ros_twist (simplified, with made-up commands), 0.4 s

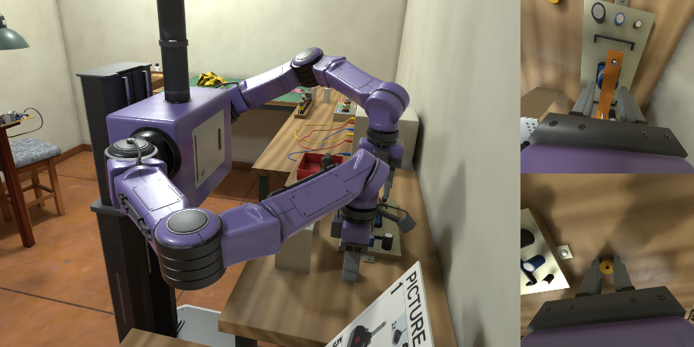R 502 -190 835, 0 0 -100, 0 -100 0, 24. L 535 21 916, 0 0 -100, 100 1 0, 43. Base. Camera 492 -858 1329, -24 88 -41, 96 27 1

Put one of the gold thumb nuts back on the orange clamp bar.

right_twist: {linear: {x: 0.000, y: 0.000, z: 0.002}, angular: {x: 0.00, y: 0.00, z: 0.01}}
right_gripper: {position: 0.000}
left_twist: {linear: {x: -0.002, y: 0.002, z: 0.045}, angular: {x: 0.00, y: 0.00, z: 0.00}}
left_gripper: {position: 0.043}
cmd_vel: {linear: {x: 0.000, y: 0.000}, angular: {z: 0.000}}
